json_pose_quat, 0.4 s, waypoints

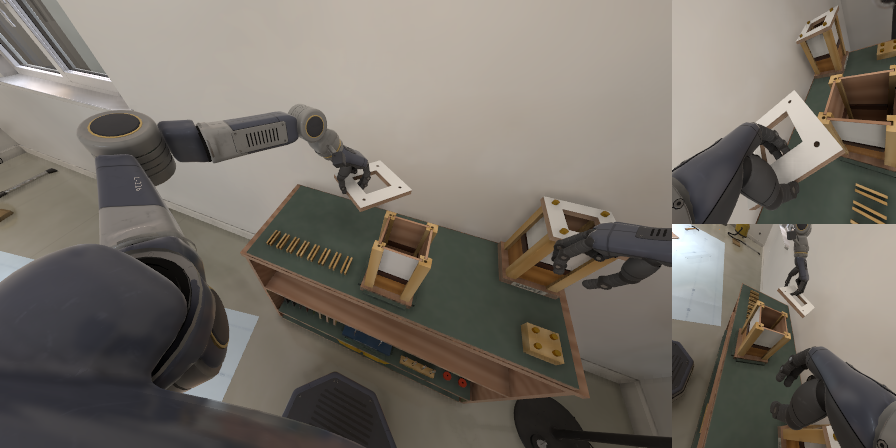R 458 -283 385, 0 -1 -100, 44 90 -1, 28, tips 14 25 125, 24 68 125, 6 69 125, -10 40 66, -21 39 59. L 584 196 322, 0 -1 -100, -76 65 -1, 36, tips 15 -20 124, 23 -71 125, 6 -71 125, -10 -42 56, -22 -42 51. Base. Camera 104 32 751, 59 27 -76, 41 -91 0
{"right": {"position": [0.458, -0.283, 0.385], "rotation": [0.001, -0.227, -0.974, 0.003], "gripper": 0.028, "thumb": [0.014, 0.025, 0.125], "index": [0.024, 0.068, 0.125], "middle": [0.006, 0.069, 0.125], "ring": [-0.010, 0.040, 0.066], "little": [-0.021, 0.039, 0.059]}, "left": {"position": [0.584, 0.196, 0.322], "rotation": [0.000, 0.419, -0.908, 0.006], "gripper": 0.036, "thumb": [0.015, -0.020, 0.124], "index": [0.023, -0.071, 0.125], "middle": [0.006, -0.071, 0.125], "ring": [-0.010, -0.042, 0.056], "little": [-0.022, -0.042, 0.051]}, "base": [0.000, 0.000, 0.000]}

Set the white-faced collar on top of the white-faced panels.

{"right": {"thumb": [0.014, 0.026, 0.125], "little": [-0.021, 0.039, 0.060]}, "left": {"position": [0.549, 0.125, 0.327], "rotation": [0.000, 0.181, -0.983, 0.011], "gripper": 0.022, "thumb": [0.018, -0.049, 0.116], "index": [0.022, -0.056, 0.121], "middle": [0.005, -0.058, 0.120], "ring": [-0.010, -0.042, 0.057], "little": [-0.021, -0.042, 0.050]}}
